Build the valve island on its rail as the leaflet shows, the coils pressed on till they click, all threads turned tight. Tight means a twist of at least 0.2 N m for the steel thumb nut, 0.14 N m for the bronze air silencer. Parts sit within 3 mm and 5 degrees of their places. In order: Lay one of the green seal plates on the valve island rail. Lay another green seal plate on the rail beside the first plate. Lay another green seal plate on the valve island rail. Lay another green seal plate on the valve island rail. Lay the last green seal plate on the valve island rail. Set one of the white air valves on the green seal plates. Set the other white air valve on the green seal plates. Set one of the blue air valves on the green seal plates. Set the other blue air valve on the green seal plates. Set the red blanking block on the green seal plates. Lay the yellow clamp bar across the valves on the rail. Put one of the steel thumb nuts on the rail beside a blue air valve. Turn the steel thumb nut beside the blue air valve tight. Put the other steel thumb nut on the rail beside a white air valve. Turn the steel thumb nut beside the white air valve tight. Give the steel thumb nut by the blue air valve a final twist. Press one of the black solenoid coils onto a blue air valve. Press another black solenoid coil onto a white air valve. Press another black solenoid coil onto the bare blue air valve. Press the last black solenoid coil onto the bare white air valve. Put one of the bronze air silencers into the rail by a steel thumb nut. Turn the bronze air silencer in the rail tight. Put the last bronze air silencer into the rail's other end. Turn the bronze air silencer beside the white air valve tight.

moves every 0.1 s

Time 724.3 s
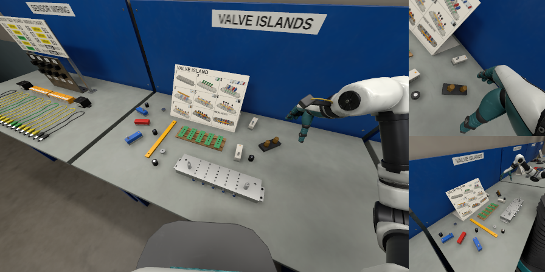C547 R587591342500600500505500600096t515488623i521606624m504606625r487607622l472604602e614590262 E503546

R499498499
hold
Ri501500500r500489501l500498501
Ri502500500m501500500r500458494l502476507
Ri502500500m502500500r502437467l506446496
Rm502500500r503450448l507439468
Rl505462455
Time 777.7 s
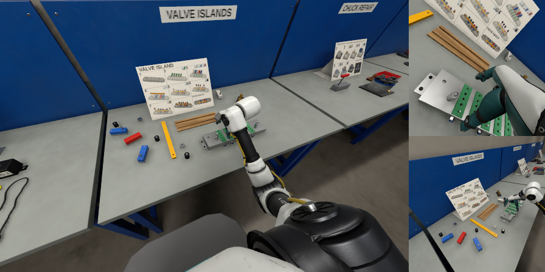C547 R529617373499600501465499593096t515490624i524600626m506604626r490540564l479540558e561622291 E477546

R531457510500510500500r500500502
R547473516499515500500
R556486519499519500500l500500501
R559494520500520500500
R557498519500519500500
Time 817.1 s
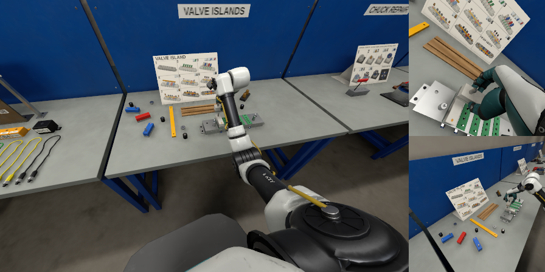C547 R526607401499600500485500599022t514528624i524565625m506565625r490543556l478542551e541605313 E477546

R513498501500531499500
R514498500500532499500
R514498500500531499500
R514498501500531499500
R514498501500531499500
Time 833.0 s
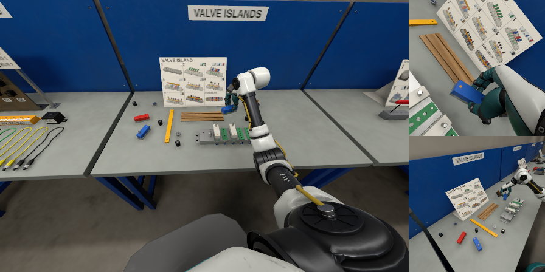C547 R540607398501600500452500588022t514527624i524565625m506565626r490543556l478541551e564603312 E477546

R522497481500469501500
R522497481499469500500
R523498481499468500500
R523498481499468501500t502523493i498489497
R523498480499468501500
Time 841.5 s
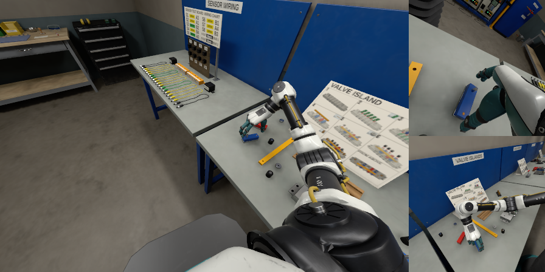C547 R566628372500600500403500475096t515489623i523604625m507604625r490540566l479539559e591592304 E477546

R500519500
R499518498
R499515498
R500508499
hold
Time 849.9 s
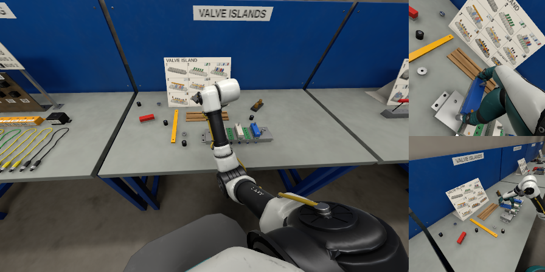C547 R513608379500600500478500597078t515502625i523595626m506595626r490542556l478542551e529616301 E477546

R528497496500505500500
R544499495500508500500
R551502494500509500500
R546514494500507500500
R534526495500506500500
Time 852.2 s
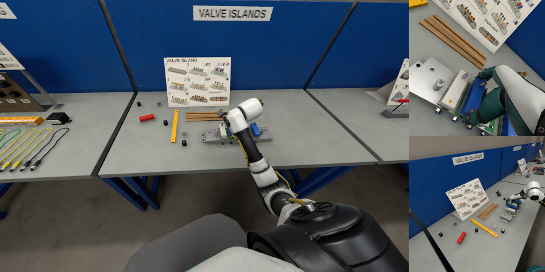C547 R539625376500600499493501600079t515501625i523595626m506595626r490543556l478542551e565621291 E477546

R499503498
R499503499
R500502499
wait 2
R499498499
hold
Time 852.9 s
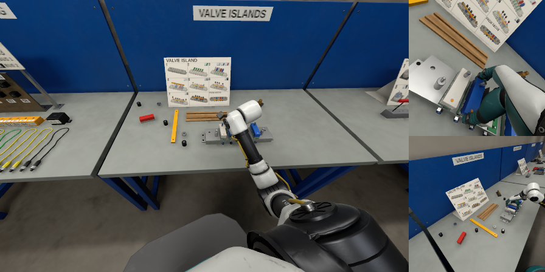C547 R539627376500600500493500600079t516501626i523595626m506595626r490543556l478542551e565622289 E477546

R499499498t500513501i500494501m500494500
R499500498t500501500i500500501m500500501
Rt500498500i500502500m500502500
Rt500496500i500503500m500504500
Rt500493499i500506499m500508499r500499502l500499501
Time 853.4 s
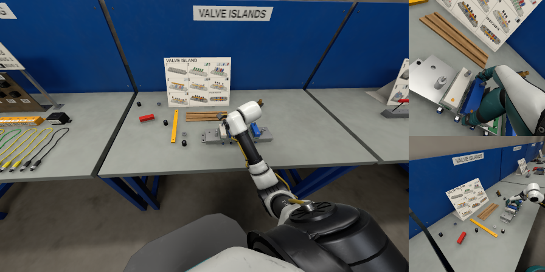C547 R539627376500600500493500600087t515497625i523600626m506599626r490543556l478542551e565622289 E477546

Rt500492498i500507498r500497503l500499504
R499493499t500494499r500498506l500499503
R500482499i500502499m500501500r500499504l501499505
R498468500501498500500t500498500i500501500l500500503
R495458502501495500500r500500502l500500503
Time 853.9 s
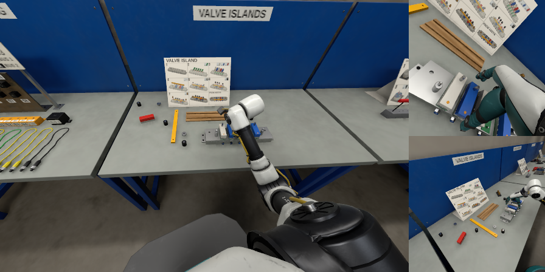C547 R539618376500600501491500600096t515490624i523602625m506604625r490540561l478540557e565620292 E477546

R489460505500488500500r500500502
R483472510499480500500r500500502
R479485513499475500500r500500502l501500501
R477492514500472501500r500500502
R478496513501473501500r500500502
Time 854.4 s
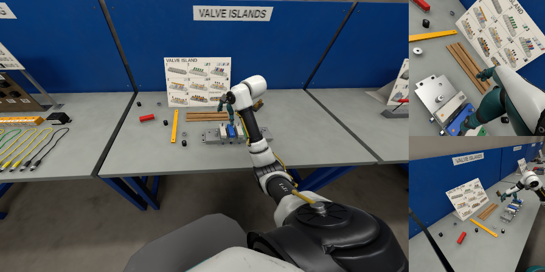C547 R529608383500600499452501587096t515490624i523604625m506604625r490540565l479540559e561612304 E477546

R479498512501475500500l500499501
R482498509500479500500r500500501
R486498507500484501500
R492498504501490501500
hold
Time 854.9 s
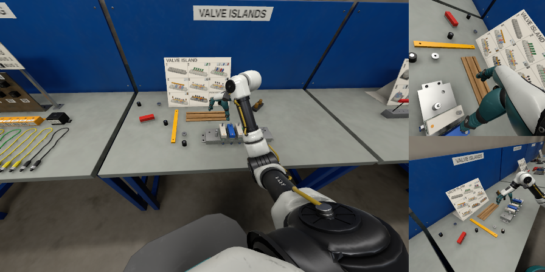C547 R522608387500600500428500570096t515490624i523604625m506604625r490540566l478539559e556607310 E477546

R499498499500499500500
hold
hold
B502501503
B509505513
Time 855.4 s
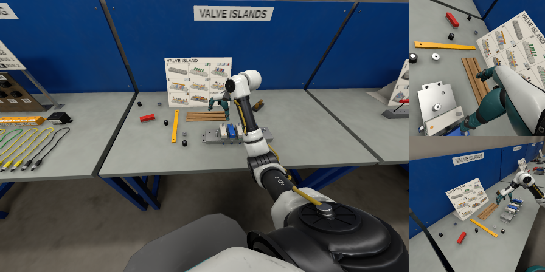C547 R522608387500600500428500569096t515490624i523604625m506604625r490540566l478539559e556607310 E477546

B519510527
B528515540
B535519550
B539521555
B540521557
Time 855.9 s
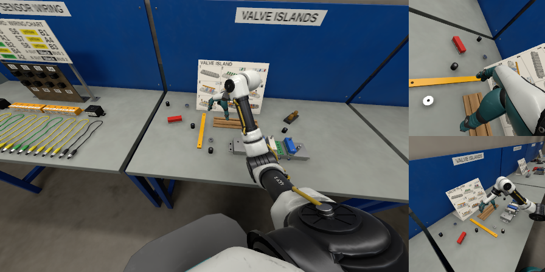C547 R522608387500600500428500569096t515490624i523604625m506604625r490540566l478539559e559607307 E477546

B538521556
R501497497 B533519549
B527515540
B518509527
B509504513
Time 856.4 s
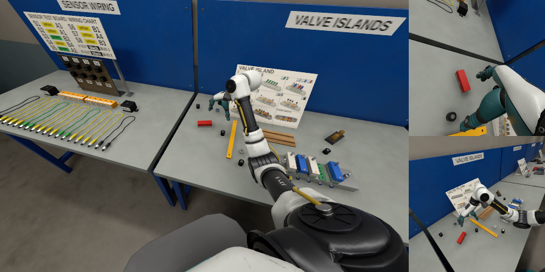C548 R523608386500600500428500569096t515490624i523604625m506604625r490540566l478539559e559607308 E477546

hold
hold
hold
hold
hold
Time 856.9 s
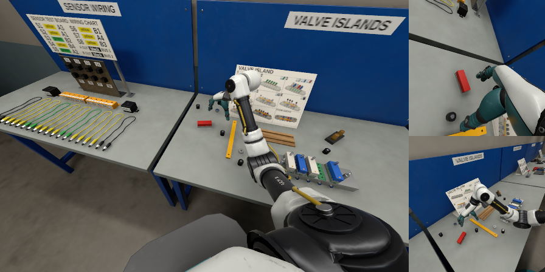C547 R522608387500600500428500569096t515490624i523604625m506604625r490540566l478539559e556607311 E477546

hold
hold
hold
R494498502500493500500
R487498506500486500500
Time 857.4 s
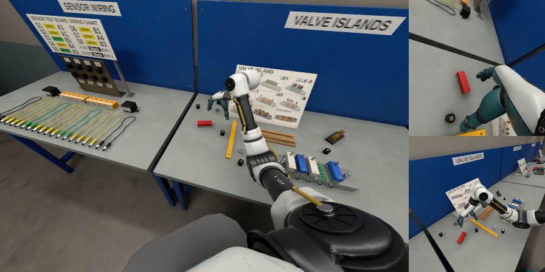C547 R521608388500600500425500566096t515490624i523604625m506604625r490540566l478539559e555606311 E477546

R481498510500479500500
R477499513500473500500
R476500514501470500500
R476504514501470500500
R478516512501473500500
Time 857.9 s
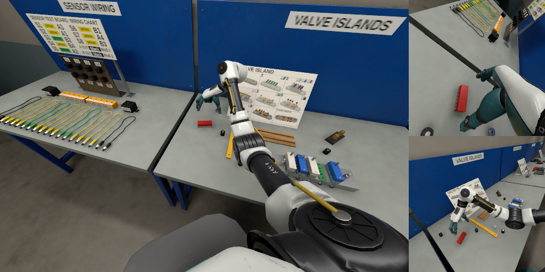C547 R509610396500600500402500519096t515490624i523604625m506604625r490540566l478539559e542594321 E477546

R481527510501478500500
R488531505501487500500
R496526501501495500500
R500516499
hold
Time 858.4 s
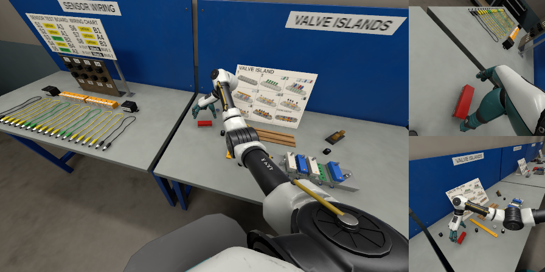C547 R505623398500600500400500502096t515490624i523604625m506604625r490540566l478539559e535589323 E477546

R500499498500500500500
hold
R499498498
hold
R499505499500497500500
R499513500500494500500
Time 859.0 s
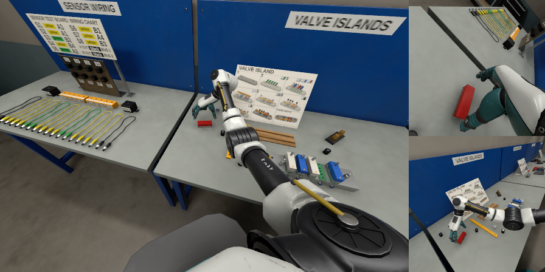C547 R505624398500600500400500500096t515490624i523604625m506604625r490540566l478539559e535589324 E477546

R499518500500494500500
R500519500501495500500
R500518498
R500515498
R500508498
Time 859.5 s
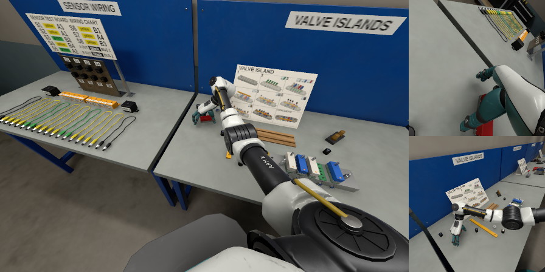C547 R505635399500600500400500493096t515490624i523604625m506604625r490540566l478539559e533586324 E477546

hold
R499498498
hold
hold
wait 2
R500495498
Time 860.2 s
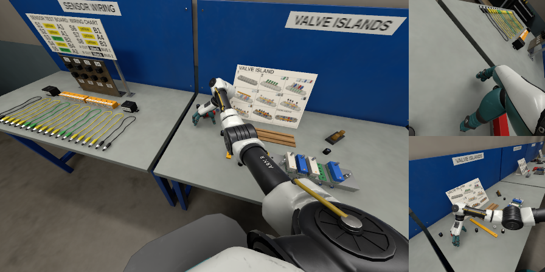C547 R505636399500600500400500493096t515490624i523604625m506604625r490540566l478539559e533586324 E477546

R500485498
R500473499500501500500
R501466502500505500500
R502464504500509500500
R501476502500507500500
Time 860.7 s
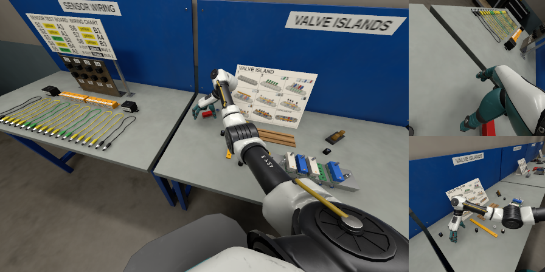C547 R505623400500600500400500500096t515490624i523604625m506604625r490540566l478539559e535586325 E477546

hold
hold
hold
hold
hold
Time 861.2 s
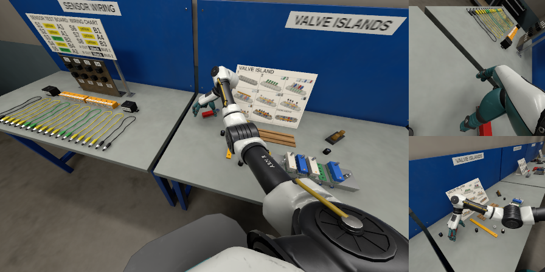C547 R505621400500600500400500502096t515490624i523604625m506604625r490540566l478539559e535586325 E477546

R501497503500507500500t500514501i500488500m500488500
R503497509500515500500
R506497514500523500500t500512500i501489500m500488500
R507497517500528500500t500510500i501489500m500488500
R507498519500531499500t500511500i500488500m500488500
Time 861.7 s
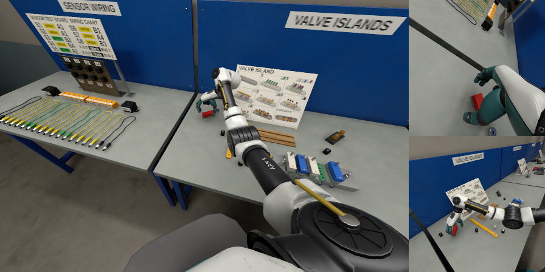C547 R508621408500600499408500538063t515507625i524585626m506586625r490540566l478539559e536588324 E477546

R507498520501532499500t500506500i500489500m500488500
R506498520501532500500t500503500i500495500m500495500
R506498520501531500500t500503500i500497500m500497500
R507498519501531499500i500499500
R506499518501529499500t500503500
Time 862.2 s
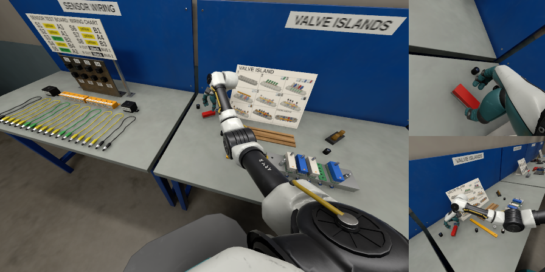C547 R512621419500600500444500583048t515514625i524577626m506578625r490540566l478539559e533590323 E477546

R504502513501522500500t500502500i500498500m500497500
R503505508500515500500t500507499i500496499m500495499r500500498l501500498
R501503503500507499500t500501500i500501500m500500499r500500501l501500500
R500499499501502499500i500502500m500502500r500500501
Rr500500501l500500501
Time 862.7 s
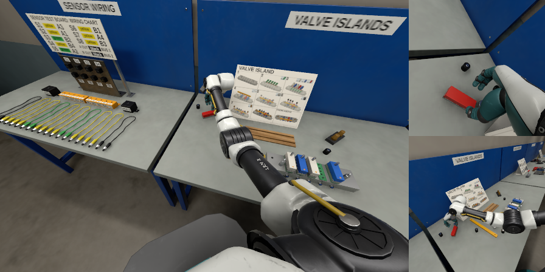C547 R513623423500600500461500592045t515517625i524577625m506577625r490540566l479539559e530589323 E477546

hold
R499499498
R495504497
R492510495
R494515496500499500500
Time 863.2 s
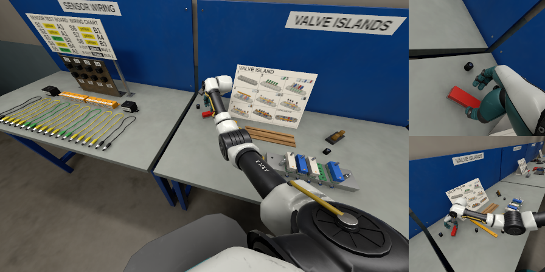C547 R511626422500600500461500592046t515516625i524577625m506577625r490540566l479539560e529590322 E477546

R497518497
R499517498
R500514499
R500508498
hold
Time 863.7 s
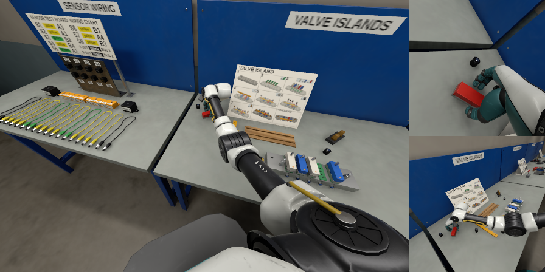C547 R511634422500600500460500592046t515516625i524577625m506577625r490540566l479539560e529592321 E477546

hold
hold
Rt500507500i500494500m500494500
Rt500513500i500488500m500488500
Rt500513500i500488500m500488500
Rt500502499i500497500m500498500
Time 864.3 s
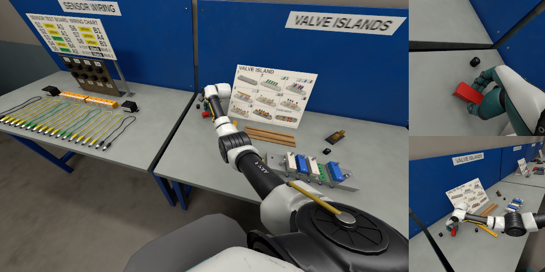C547 R511634422500600500460500592029t515525625i524569626m506569625r490540566l479539560e529592321 E477546

Rt500508498i499496499m500497499r500500499l500500499
Rt501520493i499491497m499492496r500500497l500500497
Rt503528490i498487496m499487495
Ri498487496r500500497l501501497
Ri498486496m500487495r500500497l501501498
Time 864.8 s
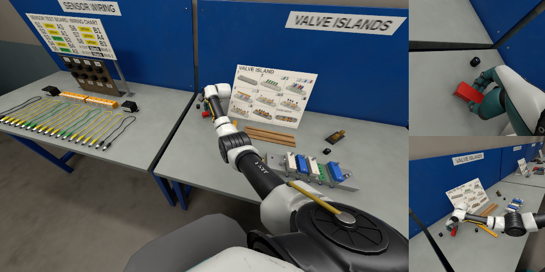C547 R511634421500600500460500592022t515529624i523567625m506567625r490540563l479540556e529592321 E477546

R499494499r500500497l501501498
R499489499r500500497l500500498
R500478499
R500466498r500501497l500500498
R500453498
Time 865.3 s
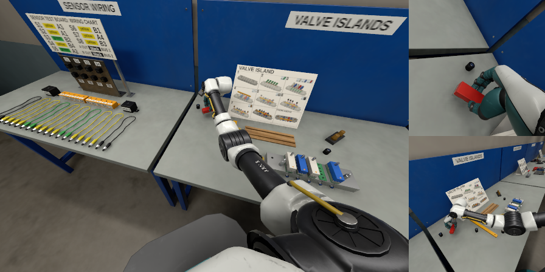C547 R511624421500600500460500592022t515529624i524567625m507567625r490541558l479540553e529591321 E477546

R499446498
R499451499t502525491r499501498l500501499
R500463499
R500480498
Rr500502499l500501499
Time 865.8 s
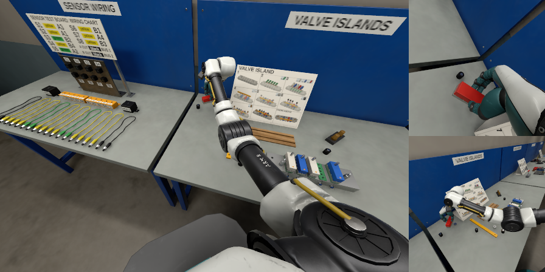C547 R511606422500600500460500592022t515529624i523567625m507567625r490542556l478541552e528583325 E477546

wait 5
R499498498
hold
hold
hold
B499500497
B498501489
B495503476
